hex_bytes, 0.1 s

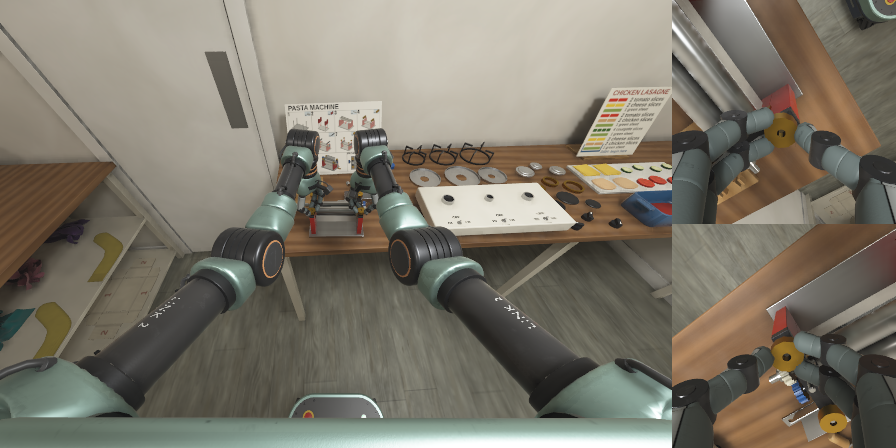R 86 539 530, 0 100 0, -88 0 48, 14, tips 0 -16 145, 12 15 146, -12 15 146. L -82 540 529, 0 100 0, -57 0 -82, 14, tips 0 16 145, 12 -15 146, -12 -15 146. Base. Head 0 49. Camera 671, 0 76 65, 100 0 0

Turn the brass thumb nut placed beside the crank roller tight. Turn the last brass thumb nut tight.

8057FE807804800AABFFC800800800800800800800800800800800800802805AA6FFF800800800800800800800800800800800800800800
